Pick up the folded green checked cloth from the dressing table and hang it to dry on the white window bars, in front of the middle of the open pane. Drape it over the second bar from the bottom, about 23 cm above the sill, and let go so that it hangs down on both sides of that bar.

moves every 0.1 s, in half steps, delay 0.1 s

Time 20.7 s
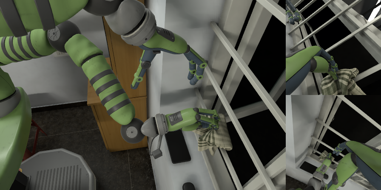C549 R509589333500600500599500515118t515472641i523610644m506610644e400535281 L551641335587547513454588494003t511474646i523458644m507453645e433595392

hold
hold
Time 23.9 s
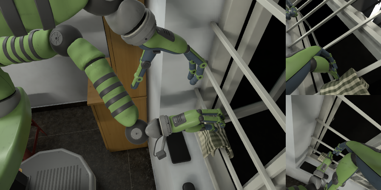C549 R509589333500600500599500515118t515472641i523610644m506610644e400535281 L553643336588547513454589494017t515474646i523442644m506442644e434597391

hold
hold
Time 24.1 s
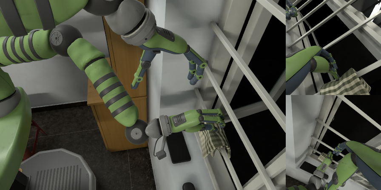C549 R509589333500600500599500515118t515472641i523610644m506610644e400535281 L553643336588546513454589494017t515474647i523442644m506442644e434597391

Lt500505499
Lt500506499
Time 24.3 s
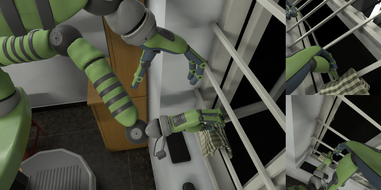C549 R509589333500600500599500515118t515472641i523610644m506610644e400535281 L553643336588546513454589494017t515474647i523442644m506442644e434597391

hold
hold
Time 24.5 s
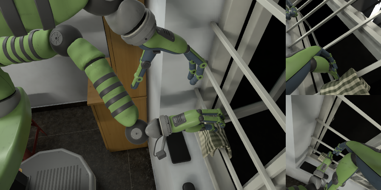C549 R509589333500600500599500515118t515472641i523610644m506610644e400535281 L553643336588546513454589494017t515474646i523442644m506442644e434597391

hold
hold
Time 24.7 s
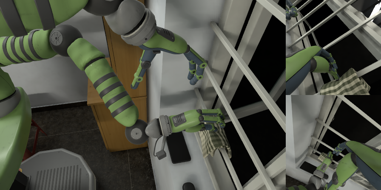C549 R509589333500600500599500515118t515472641i523610644m506610644e400535281 L553643336588546513454589494017t515474646i523442644m506442644e434597391

hold
Lt500507499
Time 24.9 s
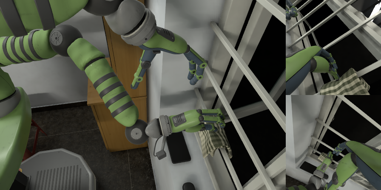C549 R509589333500600500599500515118t515472641i523610644m506610644e400535281 L553643336588546513454589494017t515474646i523442644m506442644e434597391

hold
Lt499507499
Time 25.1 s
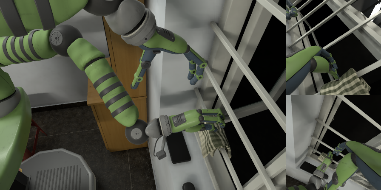C549 R509589333500600500599500515118t515472641i523610644m506610644e400535281 L553643336588546513454589494017t515475646i523442644m506442644e434597391

hold
hold
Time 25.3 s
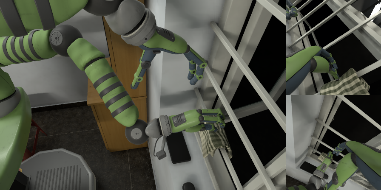C549 R509589333500600500599500515118t515472641i523610644m506610644e400535281 L553643336588546513454589494017t515475646i523442644m506442644e434597391

hold
Lt500508499
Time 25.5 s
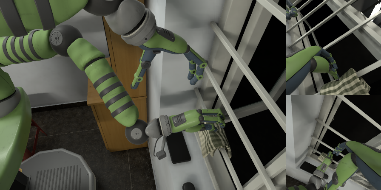C549 R509589333500600500599500515118t515472641i523610644m506610644e400535281 L553643335588546513454589494017t515475646i523442644m506442644e434597391

hold
hold
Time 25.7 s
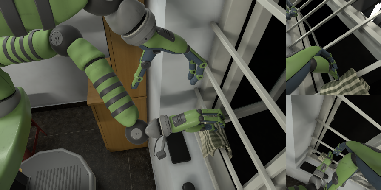C549 R509589333500600500599500515118t515472641i523610644m506610644e400535281 L553643335588546513454589494017t515475646i523442644m506442644e434597391

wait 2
L496500500
L493500499
L491500500
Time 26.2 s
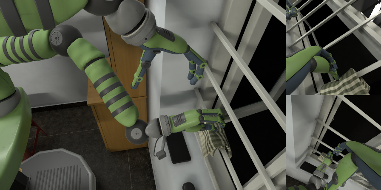C549 R509589333500600500599500515118t515472641i523610644m506610644e400535281 L553643335588546513454589494018t515475646i523442644m506442644e434597391

L491500500
L493498499
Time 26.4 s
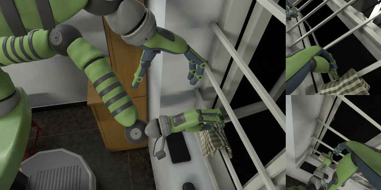C549 R509589333500600500599500515118t515472641i523610644m506610644e400535281 L553643335588546513454589494018t515476646i523442644m506442644e434597391

L494496501t499507499e503506505
L496490500
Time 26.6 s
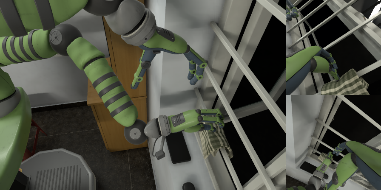C549 R509589333500600500599500515118t515472641i523610644m506610644e400535281 L552643335588547513454589494019t515476647i523442644m506442644e434597391

L496486502
L498482501
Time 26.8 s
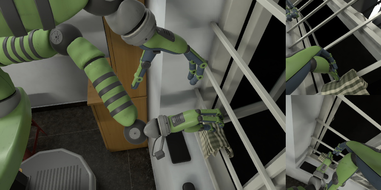C549 R509589333500600500599500515118t515472641i523610644m506610644e400535281 L552642335587547513454588494021t515478647i523442644m506442644e434597392

L498480501t499503499
L498478501t500498500
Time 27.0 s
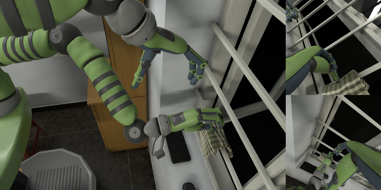C549 R509589333500600500599500515118t515472641i523610644m506610644e400535281 L552641335587547513454588494022t515479647i523442644m506442644e434597392

L496478502t500497500
L494480501
